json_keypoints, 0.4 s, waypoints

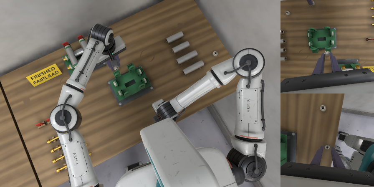R 289 -75 46, 0 0 -100, -99 -15 0, 35. L 577 51 143, -6 -4 -100, -24 97 -2, 22. Base. Camera 187 57 1128, 23 -7 -97, -32 -95 -1
{"right": {"points": [289.2, -74.5, 166.1, 316.3, -70.6, 46.1, 262.4, -79.1, 46.0]}, "left": {"points": [584.2, 54.9, 262.9, 571.7, 71.1, 142.8, 581.8, 30.1, 143.7]}, "base": [0.0, 0.0, 0.000]}

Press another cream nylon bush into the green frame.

{"right": {"points": [288.6, -74.2, 163.5, 316.0, -70.0, 43.6, 262.1, -78.3, 43.4]}, "left": {"points": [581.7, 55.5, 229.7, 580.2, 65.3, 109.7, 583.3, 45.4, 109.7]}, "base": [0.0, 0.1, 0.000]}
